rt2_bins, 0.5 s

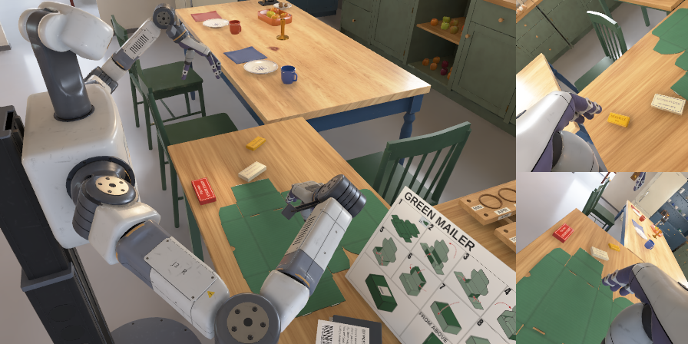R 484 -200 1005, 1 21 -98, 3 98 21, 96, tips 15 -12 123, 21 106 124, 4 106 125, -13 107 122, -28 104 102. L 435 470 1109, -7 -10 -99, -98 20 5, 96, tips 15 12 123, 21 -106 124, 4 -106 125, -13 -107 122, -28 -104 102. Base. Camera 123 -854 1700, 29 74 -60, 93 -38 -2

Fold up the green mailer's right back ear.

0 128 128 128 128 128 128 0 128 128 128 128 128 128 128 128 128 128 128 128 128 128 128 165 50 68 110 127 57 0 128 128 128 128 128 128 128 128 128 128 128 128 128 128 128 128 128 128
